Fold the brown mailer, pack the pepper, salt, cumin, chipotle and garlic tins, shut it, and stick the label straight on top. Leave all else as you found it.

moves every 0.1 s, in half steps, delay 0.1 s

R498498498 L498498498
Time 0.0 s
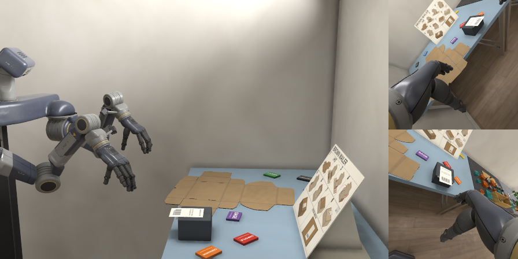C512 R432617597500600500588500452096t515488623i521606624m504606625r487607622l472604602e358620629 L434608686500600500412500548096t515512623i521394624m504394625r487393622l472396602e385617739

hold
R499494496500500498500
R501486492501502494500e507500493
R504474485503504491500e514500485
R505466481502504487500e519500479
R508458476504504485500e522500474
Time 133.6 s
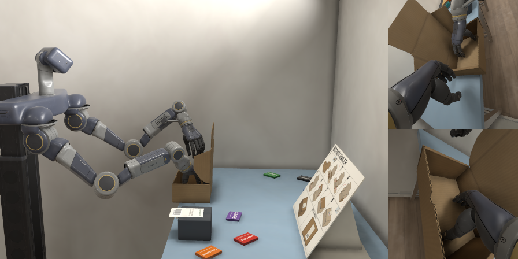C512 R497655679502600501571498570094t514491623i521597626m503603624r487599621l472600605e415628624 L498626732507600504451500587040t515481624i521426625m504426625r487425622l473423609e427621741

L517494528496466515500
L517494528495466515500
L521494525494466513500
L524492522496466513500
L539492514496466511500
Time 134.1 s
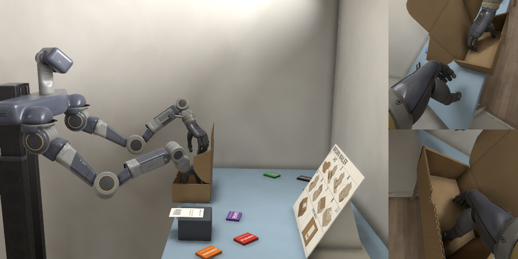C512 R497655679502600501571498570094t514491623i521597626m503602624r487599621l472600605e415628624 L502624739492600500426495567040t515481624i521426625m504426625r487425622l473423609e430615744

L559490498497466507500
L573488487498464502500
L578488482498462500500
L566490470498468500500
L544494448498478500500
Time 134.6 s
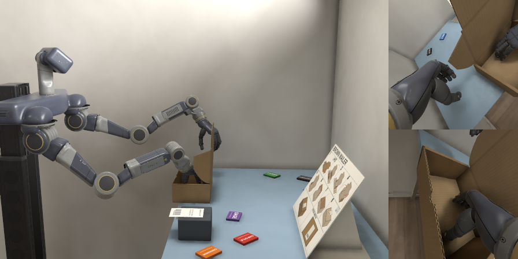C512 R497655679502600501571498570094t514491623i521597626m503602624r487599621l472600605e415628624 L519620736489599493409493540040t515481624i521426625m504426625r487425622l473423609e435602742

L508498450500488498500
L467500473500496498500
L444502491496498501500
L436504495492498501500e477560482
L440506482490494500500
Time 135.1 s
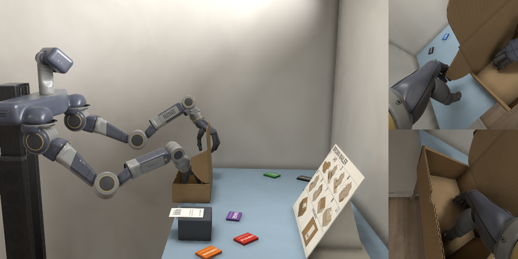C512 R497655679502600501571498570094t515491623i521597626m503602624r487599621l472600605e415628624 L510620729491599490406495534041t515481624i521424626m504426625r487425622l473423609e431613736

L448506460489488496500
L462506444492484487500i501503499
L476506433497480480500i501503499
L492508428500480476500i501502500
L506508428505488471500
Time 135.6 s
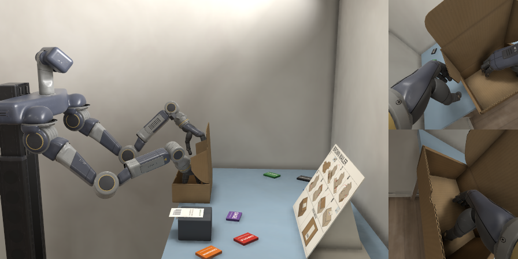C512 R497655679502600501571498570094t514491623i521597626m503602624r487599621l472600605e415627624 L501621715507598483402510518040t515481624i520427625m504426625r487425622l473423609e420629726

L521508435511498470500
L535506443518510473500
L534504460517512481500i501498500
L521504480
Lm501499500
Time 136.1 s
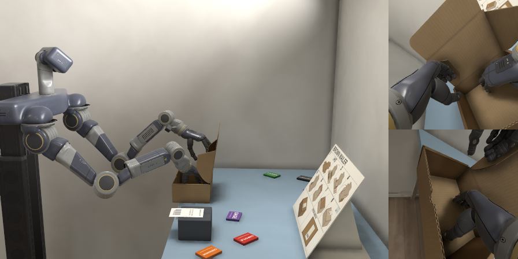C512 R497655679502600501571498570094t514491623i521597626m503602624r487599621l472600605e415627624 L508622704527596493407528523039t515481624i521427625m503427625r487425622l473423609e416633723

L506502499500502500500i501498500
L486500502501502506500
L453498510505500515500i500498501m501497501
L438494515505506519500
L444492518505518517500m499500500
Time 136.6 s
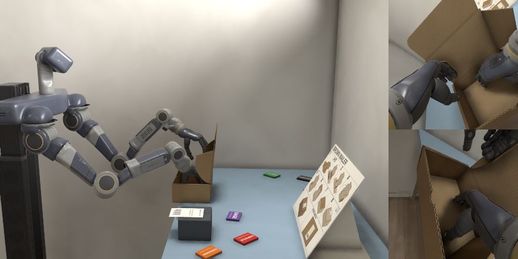C512 R497655679502600501571498570094t514491623i521597626m503603624r487599621l472600605e415627624 L499621705519598495405519526042t515481624i522425626m505425626r487425622l473423609e416634723

L452490518505526515500m499501500
L459490519504528513500i499501499
L470492513504522510500
L487496506
hold
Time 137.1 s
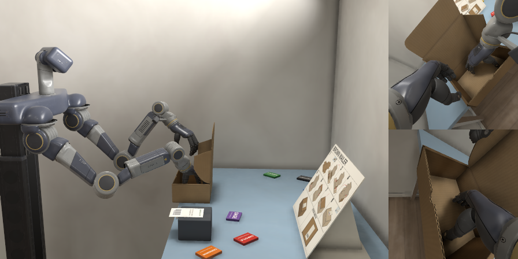C512 R497655679502600501571498570094t514491623i521597626m503603624r487599621l472600605e415627624 L489618709509600496411510544041t515481624i521425625m504426626r487425622l473423609e418632726

L504502499500500502500
hold
hold
R491536495 L493510509499500496500r501501500
R491526495 L485516521499500492500
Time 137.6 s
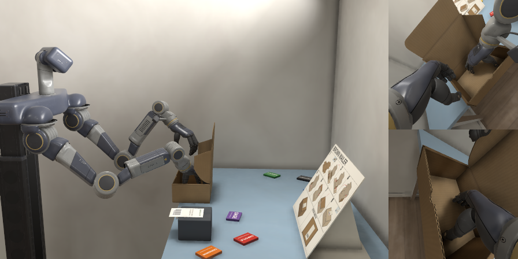C512 R497655679502600501571498570094t515492623i521598626m503603624r487599621l472600605e415627624 L488619710510599496411510544041t515481624i521425625m504426626r487425622l473423609e417633726

R495524493 L480516526500500490500
R498524488 L478514526500500490500
R505524481m500499501 L476514526500500490500r499500500
R512524474 L478516524498500490500
R520524464 L479516522498500490500
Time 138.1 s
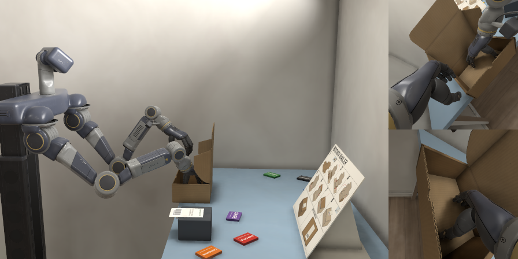C512 R498655677501600501571499571095t518492624i521599626m506604624r487599621l473599605e415627623 L483623717519598495412520544041t515481624i521425625m504426626r487426622l473423609e409641729

R523524457 L481516521500500490500
R526522453498500502500t497504501i500499500 L481516521500500490500
R528522452t497505501m499496501 L479516522500500490500
R527522455i500498500 L479516522501500492500
R525524457t497506501 L479516522501500492500
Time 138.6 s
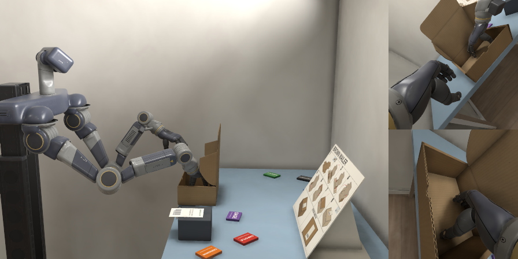C512 R506655668501600500570499571094t518493624i521599625m505605624r488599621l474599605e418622622 L478627724529596495415528544041t515481624i521425625m504426626r487426622l473423609e400648732

R521524460t497505501 L479516522498500490500
R516524465t497504501 L480516524498500490500
R511524472 L479516522500500490500
R506520479t497503500 L479516522500500490500
R502502486i500500501m499497501 L479516522500500490500
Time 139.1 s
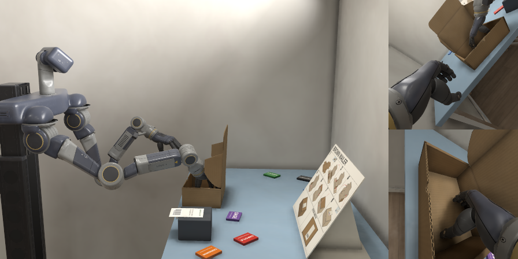C512 R510655662501600500570499571093t518494624i521598625m505605624r488599621l474599605e420618622 L472631730538592494418537544041t515481624i521425625m504426626r487426622l473423609e388654734

R496478490 L479516522498500490500
R490444490500500502500t498501500 L477514522498500490500
R484416489t499503501i500497500r500498500l499499501 L475512523500500490500
R477408484t500509501i500495500m500498500 L482506515
R479428483t500499500i500502499l500501500e506478479
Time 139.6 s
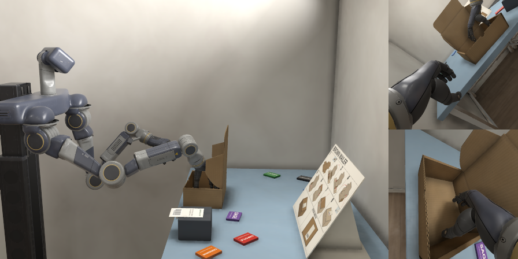C512 R508639659500600500570500571084t515500625i521595626m504601625r488598621l472599605e421615618 L468635736546589494421544543041t515481624i521425625m504426626r487426622l473423609e377657735

R490468490t500501500i500502500l500499500
R497494496t500495499i500501499m500496500
hold
Rl499502499
R496496499t500501500i500498500m500498500r500498500l499501500
